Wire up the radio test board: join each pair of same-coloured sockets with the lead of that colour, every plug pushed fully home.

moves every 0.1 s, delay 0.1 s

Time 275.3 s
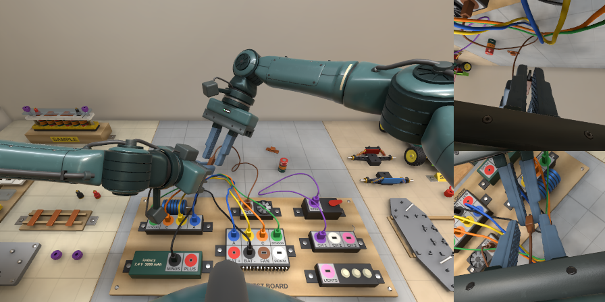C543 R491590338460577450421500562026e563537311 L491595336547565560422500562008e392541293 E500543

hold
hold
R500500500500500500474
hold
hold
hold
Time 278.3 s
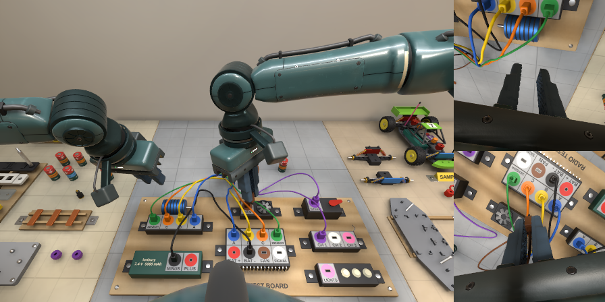C543 R511591314516597481428498430008e575521307 L462594327520594528403514521021e382530282 E500543

R511503467505464510500 L479501495486490503500
R511505464503466510500e528502490 L479501495486490503500
R509515470502473508500 L479501496486489503500
R506526482501482505500 L479501496485489503500
R503526496500491503500 L479501495485490503500
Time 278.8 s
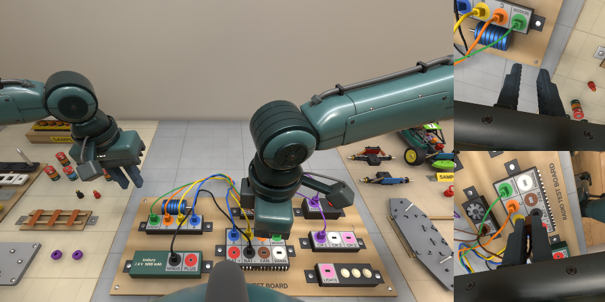C543 R517595296502600500491500400008e589523303 L448595325510599502401511496021e381529281 E500543

R501519506 L480500495486491503500
R500510506 L480500495486490503500
L482500496487491503500
L489500498493495502500
hold
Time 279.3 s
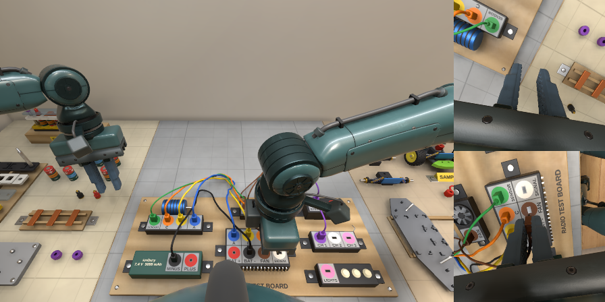C543 R518604296500600500499500400008e590529303 L438595322507597476403501476021e381530282 E500543

hold
hold
R500506500
R501512500
R501514500
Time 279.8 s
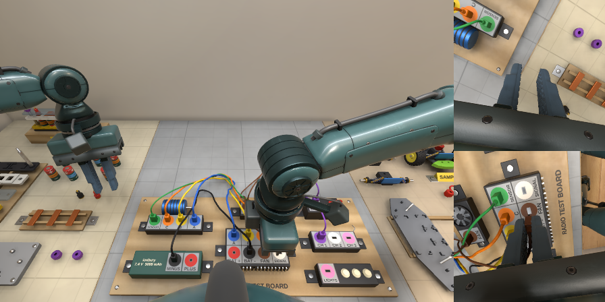C543 R518605296500600500499500400008e590530303 L437595322507597475403500475021e381530282 E500543

R500513500
R500512500
R500509500
R500505500
L500500500
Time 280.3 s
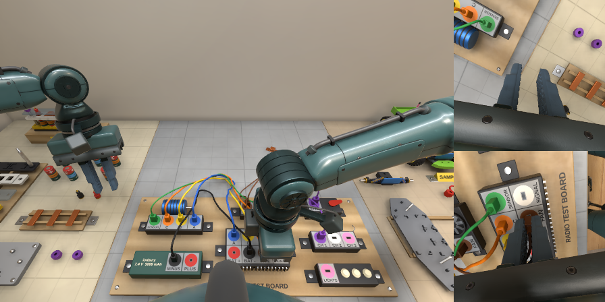C543 R518611297500600501499501400008e589534304 L437595322507597475403500475021e381530282 E500543

Le501495500
hold
hold
R500506500 L500500500
R500508500
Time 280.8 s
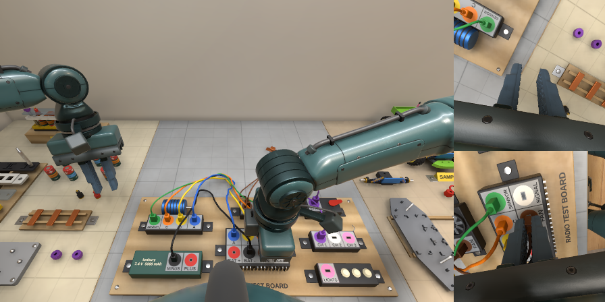C543 R518611297500600500499500400008e589534304 L437595322507597475403500475021e381529282 E500543

R500509500
R500509500
hold
hold
R500503500
R501499500
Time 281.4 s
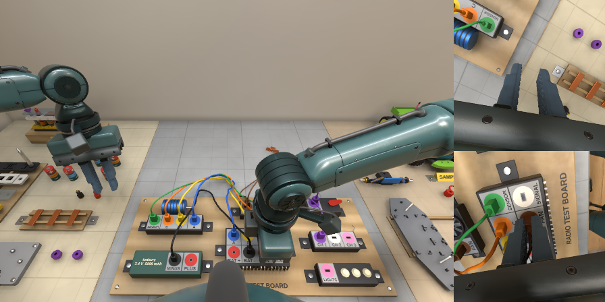C543 R518612297500600500499500400008e589535304 L437595322507597475403500475021e381529282 E500543

R500498500
Re499496500
hold
hold
R500500500
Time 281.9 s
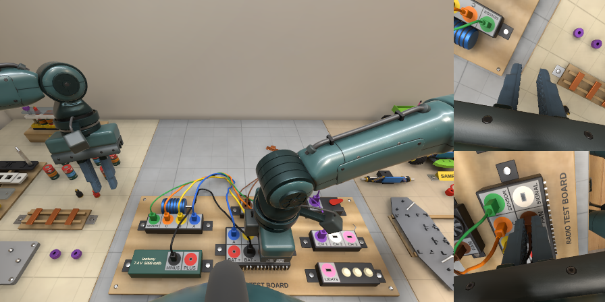C543 R518611296500600500499500400008e589533304 L437594322507597475403500475021e381528281 E500543

hold
hold
hold
R500500500500500500510
R500500500500500500508
hold
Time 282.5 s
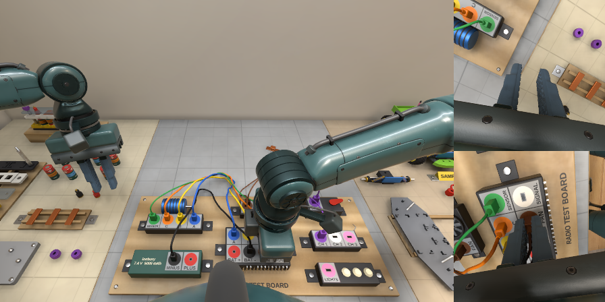C543 R518611297500600500499500400008e589533304 L437594322507597475403500475021e381528281 E500543

hold
R500499500 L500500500499500500503
R503488500500501500500 L505495504496496498500
R507473501500503500500 L511488509492492496500
R518470502500509500500 L514484512490490495500
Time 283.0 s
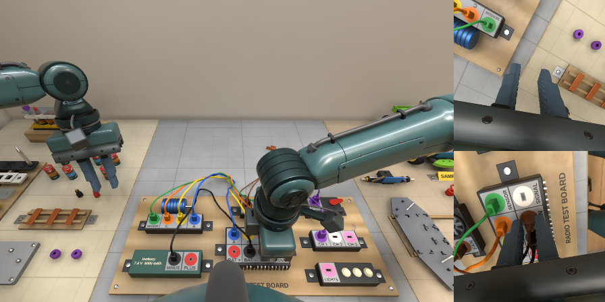C543 R519609296500600500498500400016e590532303 L438593323509596473404501472024e382528282 E500543

R529476502500516500500 L515484512490489495500
R534482503500519500500 L516484512489489495500
R535487503499519500503 L516483513489489495500
R535491503499519499500 L516483513489489494500
R535492503500519499500e530497470 L515483513489489494500
